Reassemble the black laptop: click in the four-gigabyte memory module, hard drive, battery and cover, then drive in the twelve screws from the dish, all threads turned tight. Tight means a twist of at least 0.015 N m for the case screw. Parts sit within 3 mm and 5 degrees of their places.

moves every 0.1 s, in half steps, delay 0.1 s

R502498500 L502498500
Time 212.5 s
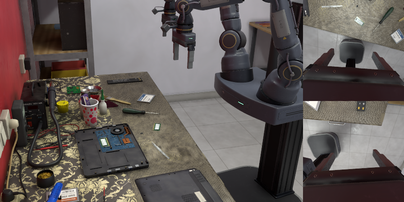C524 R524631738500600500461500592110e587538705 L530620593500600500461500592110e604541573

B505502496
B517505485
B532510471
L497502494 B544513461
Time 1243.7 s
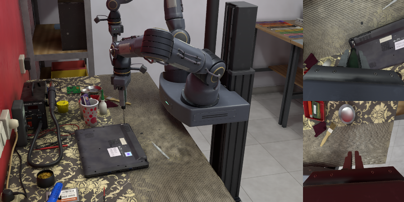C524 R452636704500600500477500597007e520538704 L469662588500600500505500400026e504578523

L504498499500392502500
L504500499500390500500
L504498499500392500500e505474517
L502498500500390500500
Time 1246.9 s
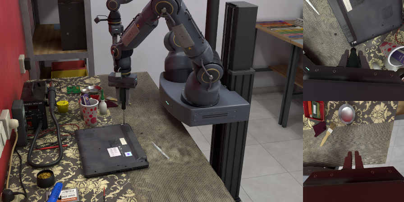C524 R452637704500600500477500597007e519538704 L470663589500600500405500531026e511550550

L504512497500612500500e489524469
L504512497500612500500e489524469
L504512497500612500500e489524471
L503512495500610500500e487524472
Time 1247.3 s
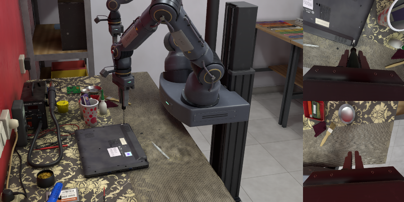C524 R452637704500600500477500597007e520538704 L470663589500600500467500594026e509555543

L503512495500612500500e489526471
L503512495500614500500e489528471
L503512495500612500500e487528472
L503512495500612500500e487530472
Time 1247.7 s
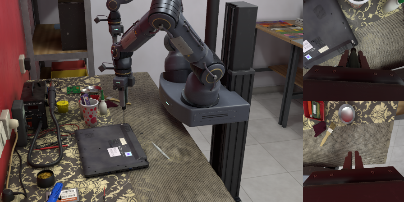C524 R452636704500600500477500597007e520538704 L470663589500600500546500589026e508560537

L503512495500612500500e488530474
L503512495498610500500e488532476
L501512496498612500500e486534476
L501512496500612500500e488534476
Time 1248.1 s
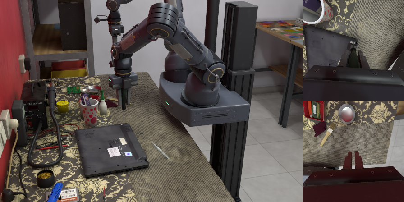C524 R452637704500600500477500597007e519538704 L470663589500600500596500528026e506565531

L501512496500612500500e488534478
L501512496500612500500e488534478
L502512498500612500500e489536480
L502512498500612500500e489536480
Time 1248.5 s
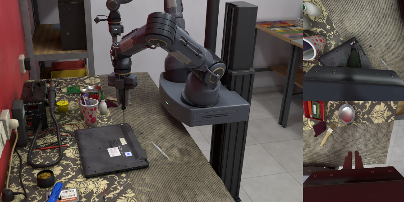C524 R452637704500600500477500597007e519538704 L470663588500600500586500449026e505571527

L502512498500614500500e489538480
L502512498500614500500e489538482
L502512500500612500500e489538482
L502512500500614500500e489536484
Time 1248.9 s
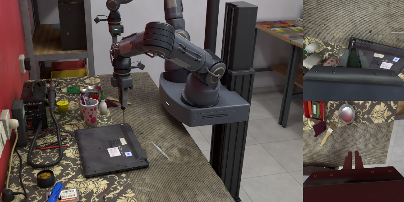C524 R452637704500600500477500597007e520538704 L470663588500600500522500402026e503578523

L502512500500612500500e489536486
L502512500500614500500e489538486
L502512500500608500500e491536485
L504512497500568500500
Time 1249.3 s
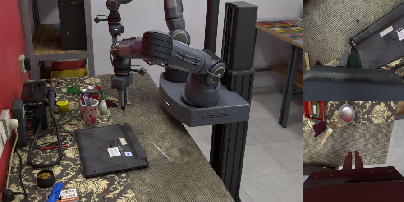C524 R452636704500600500477500597007e520538704 L469663589500600500446500416026e502583521

hold
hold
hold
hold
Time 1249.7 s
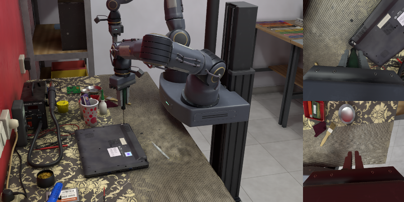C524 R452636704500600500477500597007e520538704 L469663589500600500437500422026e502584521

L504500497
L502488498500498500500
L499474496500470500500
L495468497500434500500
L493478497500410500500e510468511
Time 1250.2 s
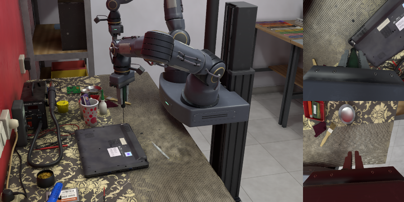C524 R452636704500600500477500597007e520538704 L469660588500600500451500413026e503582521

L493490495500396500500e508472511
L493496495500386500500e509470515
L491496495500386500500
L491494497500388500500
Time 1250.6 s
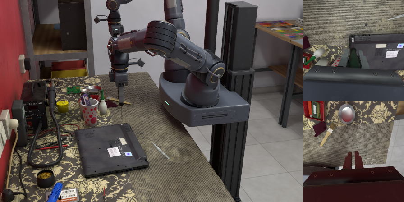C524 R452636704500600500477500597007e520538704 L467657587500600500537500407026e506573525

L493496495500386500500e507472517
L493498495500388500500
L493500497500388502500
L493498497498386500500e504474522
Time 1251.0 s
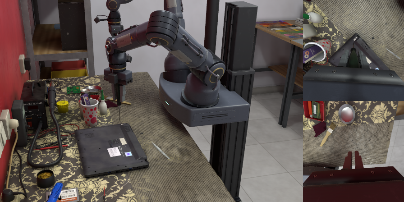C524 R452636704500600500477500597007e520538704 L465657586500600500594500467026e508566529

L495498497500388500500
L493500495500386500500
L493500497500386500500e502478524
L491498497500386500500
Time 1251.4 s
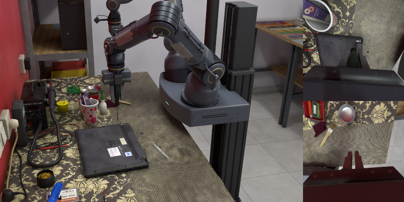C524 R452636704500600500477500597007e520538704 L463657586500600500587500549026e508561534

L491498497500388500500
L493498497500386500500e502482524
L494498499500386500500
L491498497500386500500
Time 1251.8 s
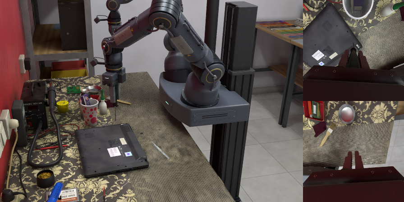C524 R452637704500600500477500597007e520538704 L461657585500600500522500598026e509557539

L489498498500384500500e500484524
L491500497498386500500e498488523
L491500497498386500500
L491498497500388502500
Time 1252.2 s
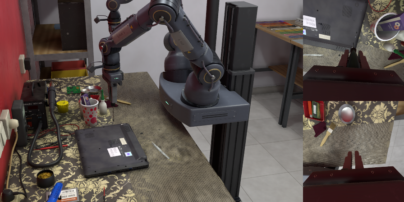C524 R452636704500600500477500597007e520538704 L459657585501600500440501580026e509554545

L491498495500388502500
L491498495500386500500
L491498495500386500500e498492525
L489498496500388502500e498492523
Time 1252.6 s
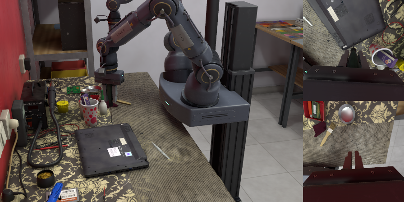C524 R452637704500600500477500597007e520538704 L456657584500600500400500509026e509551551

L491500495500386502500e496492527
L493498495500396500500e496492527
L493498497500408500500
L495498497500442500500
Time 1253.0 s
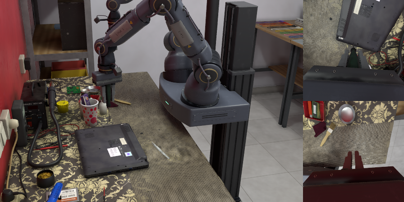C524 R452636704500600500477500597007e520538704 L454657583500600500423500437026e509549557

hold
hold
hold
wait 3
L501510504500514500500
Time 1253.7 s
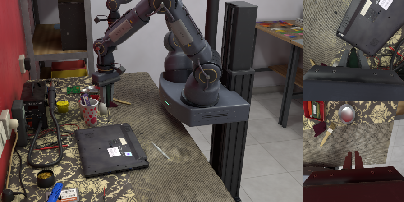C524 R452637704500600500477500597007e520538704 L454657583500600500429500430026e509549558

L499522506500528500500
L499522504500532500500
L498516502500530502500
L500512502500520502500
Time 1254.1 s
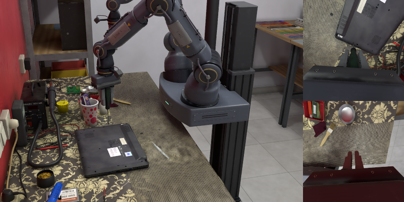C524 R452637704500600500477500597007e520538704 L453661584500600500417500445026e505551557

L504512499500516500500
L504506499500546500500
L504504499500584500500e493518471
L504504499500606500500
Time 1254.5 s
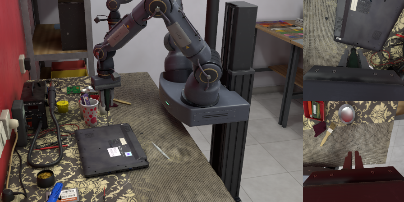C524 R452637704500600500477500597007e520538704 L453662584500600500404499471026e504553554

L504504497500608498500
L504504499500610500500
L504504497500608500500e492522467
L504504497500608500500
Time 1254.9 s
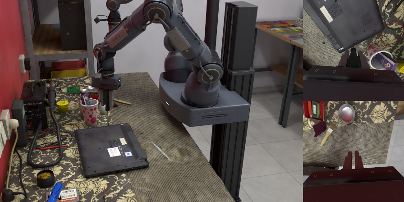C524 R452637704500600500477500597007e520538704 L453662585500600500413500549026e504556548

L504504497500608500500
L504504497500610500500
L504504497500612500500e493528469
L504504497500610498500
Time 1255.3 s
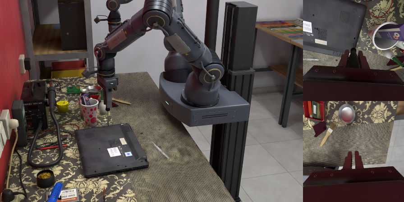C524 R452637704500600500477500597007e520538704 L454662584500600500476500597026e503560541

L504504497500608498500
L504504497500610500500
L504504497500608500500e493528471
L502504498500610500500
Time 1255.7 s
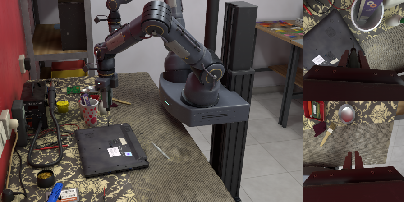C524 R452636704500600500477500597007e520538704 L454662584500600500545500589026e503564538

L502504498500608498500
L502504498500610500500
L502504498500610500500e494534475
L502504498500610500500
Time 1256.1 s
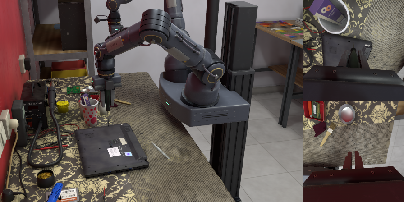C524 R452637704500600500477500597007e520538704 L454663584499600500598501519026e501571531

L500504498500612498500
L500504498500610498500
L502504498500608500500e493534481
L502504500500610500500
